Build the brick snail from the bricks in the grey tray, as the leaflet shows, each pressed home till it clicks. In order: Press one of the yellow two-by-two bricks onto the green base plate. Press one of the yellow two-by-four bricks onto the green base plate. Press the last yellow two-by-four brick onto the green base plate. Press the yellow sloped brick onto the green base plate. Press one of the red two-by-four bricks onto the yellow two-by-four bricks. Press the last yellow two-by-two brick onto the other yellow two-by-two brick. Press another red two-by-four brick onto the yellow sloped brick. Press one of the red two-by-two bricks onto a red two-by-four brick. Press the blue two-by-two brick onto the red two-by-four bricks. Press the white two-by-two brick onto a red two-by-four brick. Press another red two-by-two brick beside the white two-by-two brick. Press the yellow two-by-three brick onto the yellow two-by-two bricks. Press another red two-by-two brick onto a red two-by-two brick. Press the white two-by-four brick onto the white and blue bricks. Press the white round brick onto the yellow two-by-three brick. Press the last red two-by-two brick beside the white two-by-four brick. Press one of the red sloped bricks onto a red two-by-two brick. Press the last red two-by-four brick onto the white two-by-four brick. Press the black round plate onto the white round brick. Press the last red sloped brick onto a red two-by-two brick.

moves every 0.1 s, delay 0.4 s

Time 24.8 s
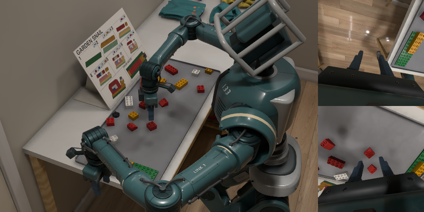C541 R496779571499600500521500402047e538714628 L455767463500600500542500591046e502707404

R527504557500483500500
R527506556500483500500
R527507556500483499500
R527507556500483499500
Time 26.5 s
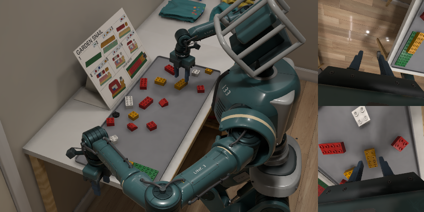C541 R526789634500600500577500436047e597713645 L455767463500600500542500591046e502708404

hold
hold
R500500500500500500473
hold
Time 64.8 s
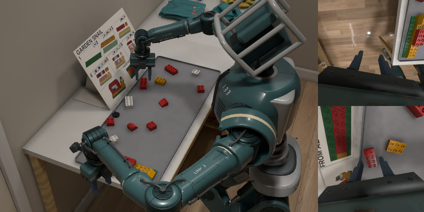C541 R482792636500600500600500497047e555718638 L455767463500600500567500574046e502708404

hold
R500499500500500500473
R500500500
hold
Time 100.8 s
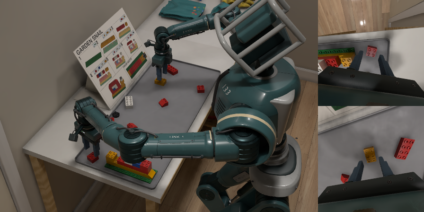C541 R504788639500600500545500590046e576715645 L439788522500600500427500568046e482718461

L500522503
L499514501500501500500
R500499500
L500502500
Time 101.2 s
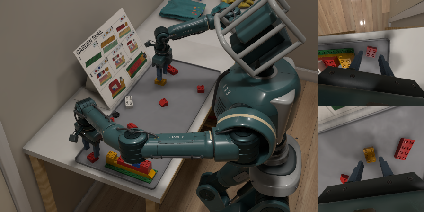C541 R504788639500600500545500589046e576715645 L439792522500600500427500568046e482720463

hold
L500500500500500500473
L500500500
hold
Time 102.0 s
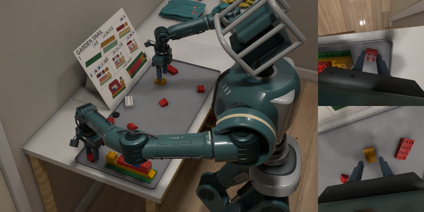C541 R504788639500600500545500589046e576715645 L438796523500600500428500569030e483722464

hold
L502487499500502500500
L505472499500505500500e497482490
L512462496500515500500e497476480
L520463493500526499500e498477475
L526469491500534499500
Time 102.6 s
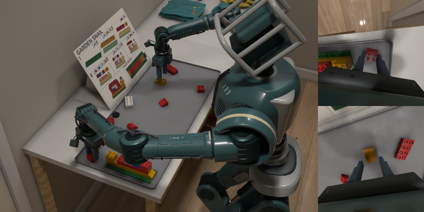C541 R504788639500600500545500589046e576715645 L439792523500600500429500570030e483722463

L530476490500538499500
L532484490499540499500
L532490490499541499500
L532497490499541499500e503496481
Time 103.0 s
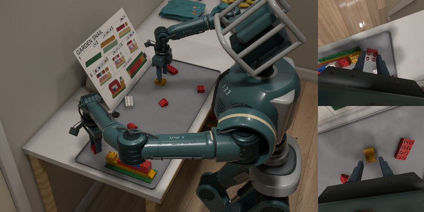C541 R504788639500600500545500589046e576715645 L448778519499600501462499592030e482712454

L530502490499538499500e503498483
L523508492499530499500e502502489
L515512495500519499500e501504493
L507509498500509499500
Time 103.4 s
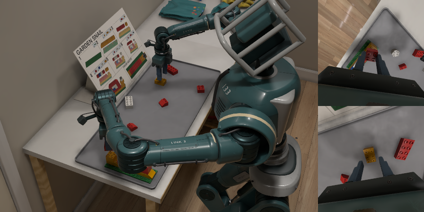C541 R504788639500600500545500589046e576715645 L459774516499600500513500599030e483710444

hold
hold
L500501500500500500500
L500502500
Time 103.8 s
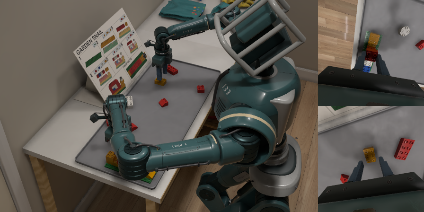C541 R504788639500600500545500589046e576715645 L467778513500600500543500590030e483711440

L501507499
L502513498
L502513497
L502509498
L502506499
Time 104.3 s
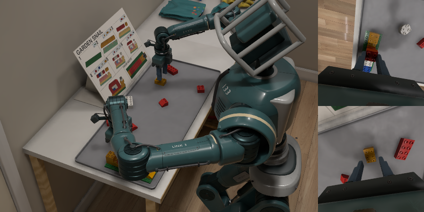C541 R504788639500600500545500589046e576715645 L467779513500600500543500590030e483711440

L502504499
L501504499
L501505499
L501507499
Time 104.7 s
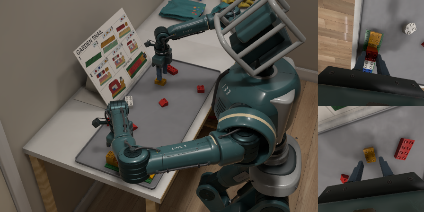C541 R504788639500600500545500589046e576715645 L468783512500600500543500590030e484713439

L501509499
L501511499
L501514499
L501518499
L501521499
L501522499
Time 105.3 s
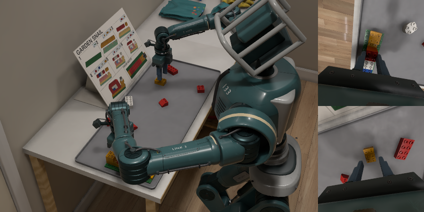C541 R504788639500600500545500589046e576715645 L468783512500600501543499590030e484714439

hold
hold
L501510499
L501500500
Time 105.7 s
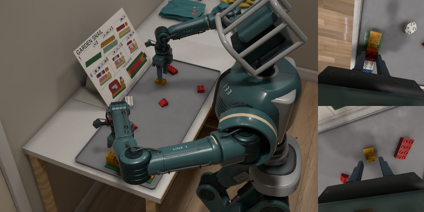C541 R504788639500600500545500589046e576715645 L468783512499600501543500590030e484714439

L501498500
hold
L501500499
L501503499
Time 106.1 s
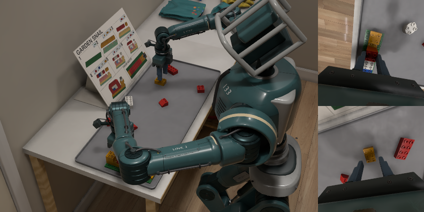C541 R504788639500600500545500589046e576715645 L468783512500600500543500590030e484714439

L501504499
L501503500
L501505500
L501506500
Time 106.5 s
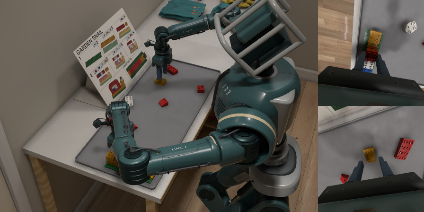C541 R504788639500600500545500589046e576715645 L468783512500600500543500590030e484714439

L501509500
L500511500
L500513500
L500516500e500504501
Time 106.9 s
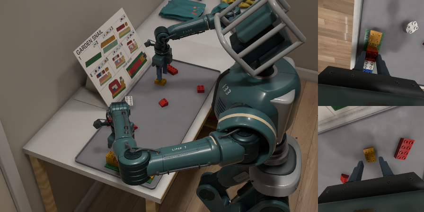C541 R504788639500600500545500589046e576715645 L468784512500600500543500590030e484714439

hold
L500516499
hold
hold
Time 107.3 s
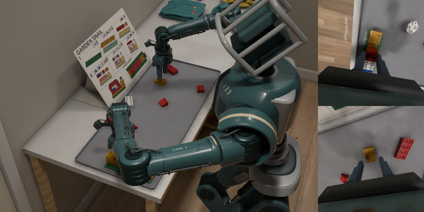C541 R504787639500600500545500589046e576715645 L468784512499600501543500590030e484714439

R497512500 L500510500
R497522500 L501505500499500499507
R498522500 L501503500
R499513501 L500501500
R500506501
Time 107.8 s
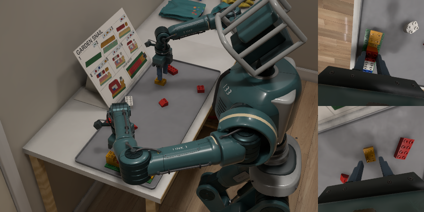C541 R504789639500600500545500589046e576716645 L468784512499600501543500590030e484714439

R500503500
hold
R500500500500500500473 L500501500500500500510
R500500500
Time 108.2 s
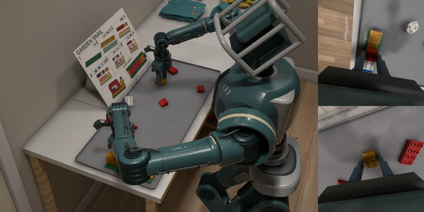C541 R503796639500600500545500589046e574718644 L468784512500600500543500590031e484714439

hold
L500500500
hold
R500501500
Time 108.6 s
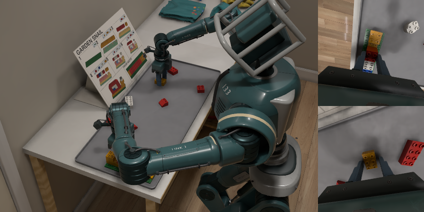C541 R504796639500600500545500589046e574718644 L468784512500600500543500590040e484714439

hold
hold
hold
hold
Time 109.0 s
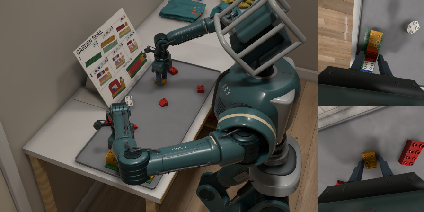C541 R503796639500600500545500589032e574718644 L468785512500600500543500590041e484714439

R497488494 L500487499500500500505
R494476485 L499473496
R487470468e490489499 L496461484
R482473452 L493459469500500499500
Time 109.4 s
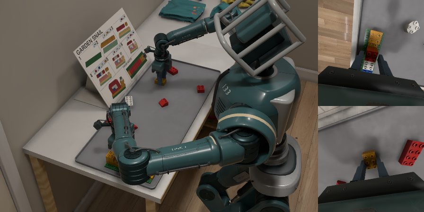C541 R504796639500600500545500589030e574718644 L468784512500600500543500590041e484714439

R478477443 L489464456e514482463
R477482441500499500500 L487475448e519487457
R476485439 L485484443e522494457
R476488439 L485492441e524500459
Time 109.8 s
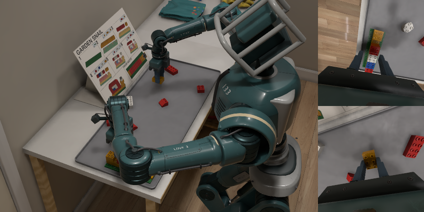C541 R497784623500600500545500589030e569714643 L466768503500600500543500590046e486708432

R476490439 L485500442e524502464
R476491439500500500500 L486506445
R476492439 L489512458
R476493438500499500500 L493514474
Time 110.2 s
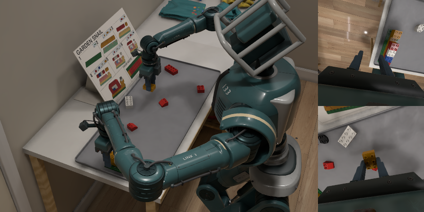C541 R487778598500600500544500590030e553713637 L459762479500600500543500590046e495705414

R475494439 L496510489500500500500
R476495439 L499504496
R476496438
R476497438
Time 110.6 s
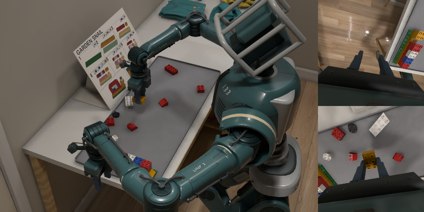C541 R477775571501600500543500590030e534713624 L455767463500600500543500590046e502707405

R475499438500499501500
R475501438
R476503439
R478506443
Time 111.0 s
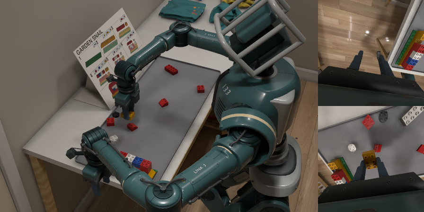C541 R467773545501600500543499590030e518713603 L455767463500600500543500590046e503707404

R483511458
R489514475
R494511490
hold
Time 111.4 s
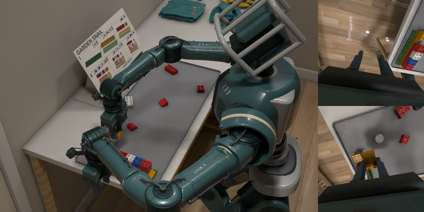C541 R457775520501600500543499590030e510714575 L455767463500600500543500590046e503707404

hold
hold
hold
R501507500
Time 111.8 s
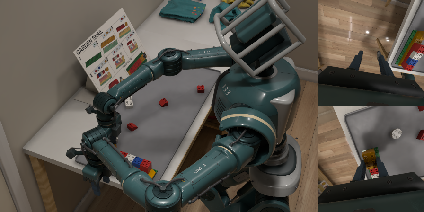C541 R455778516500600500543500590030e510717566 L455767463500600500543500590046e503707404

R501514500
R500514500
R499509501
R499505501
R498504501
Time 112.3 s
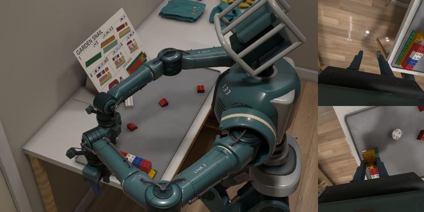C541 R455780516500600500543500590030e510718566 L455767463500600500543500590046e503707404

R499504500
R500504500
R499505501
R499506501
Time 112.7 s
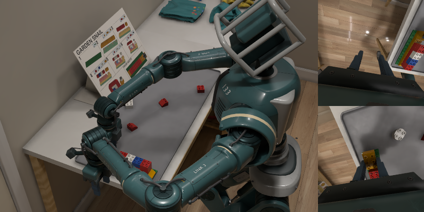C541 R455784516500600500543500590030e511720565 L455767463500600500543500590046e503707404

R499508501
R499511501
R499512500
R499515501
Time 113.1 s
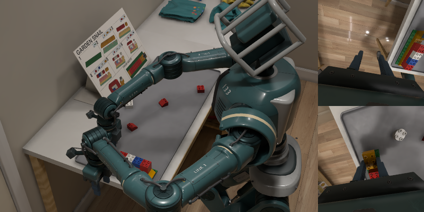C541 R455784516500600500543500590030e511720565 L455767463500600500543500590046e503707404

R499516501
hold
hold
R500510501
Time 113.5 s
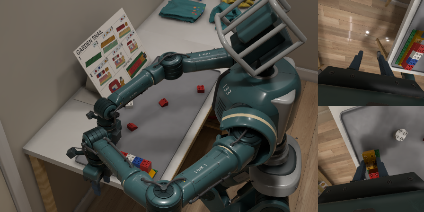C541 R455785516500600500543500591030e511720564 L455767463500600500543500590046e503707404

R500504501500500500507
R500502501
R499501500500500500510
hold
hold
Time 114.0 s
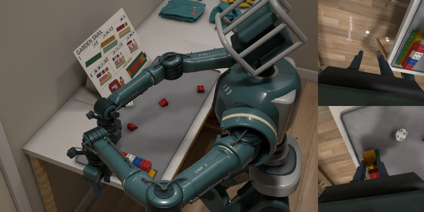C541 R455785516500600500542500591031e511720565 L455767463500600500543500590046e503707404

hold
R500497500500500500505
R500485501
R500472506500498500500
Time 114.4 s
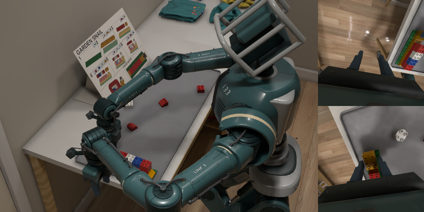C541 R455785516500600500542500591041e511720565 L455767463500600500543500590046e503707404

R498469525500493500500
R495475545500487500500
R494488558500484500500
R494500561500482500500
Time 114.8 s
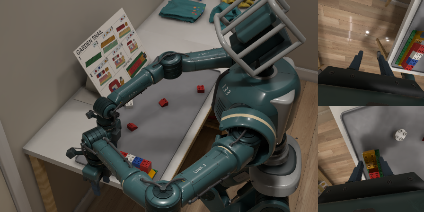C541 R455781516500600500542500591046e510717567 L455767463500600500543500590046e503707404

R493510562500482499500
R493515561500482499500
R494521559500483500500
R495525554500485500500
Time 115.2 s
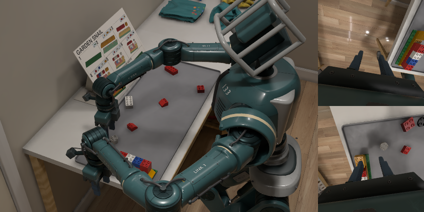C541 R452773539499600500521500598046e512714585 L455767463500600500543500590046e503707404

R496527539500489500500
R497524523501493500500
R498515510
R499505503500499500500
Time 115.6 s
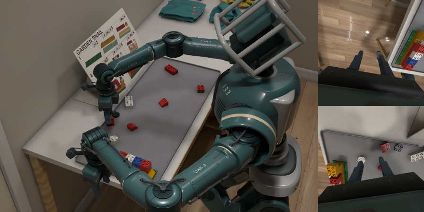C541 R450780561500600499499501600046e516718597 L455767463500600500543500590046e503707404

hold
hold
R500508500
R499516500
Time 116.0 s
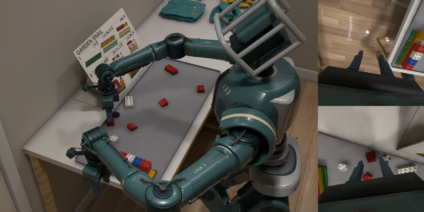C541 R449788570500600500490500599046e517721599 L455767463500600500543500590046e503707404

R499517500
R500512500
R500506501
R500502500
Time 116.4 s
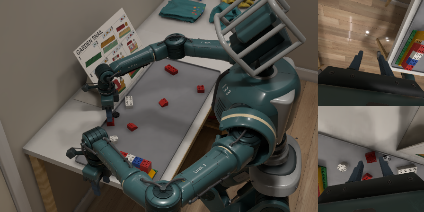C541 R449791570500600500490500599046e517722598 L455767463500600500543500590046e503707404

hold
R500500500500501500473
hold
R500501500
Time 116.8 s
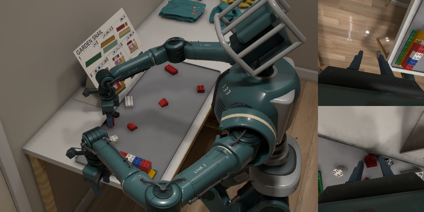C541 R449795570500600500490500599046e517724597 L455767463500600500543500590046e503707404

hold
hold
hold
R500487498
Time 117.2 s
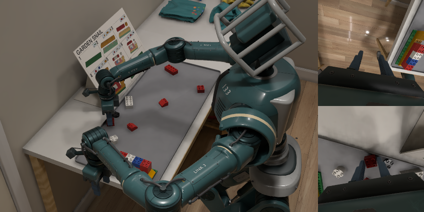C541 R449795570500600500490500600031e517724597 L455767463500600500543500590046e503707404

R502474495500501500500
R505463483500504501500
R510462468500508500500
R513467456501511499500
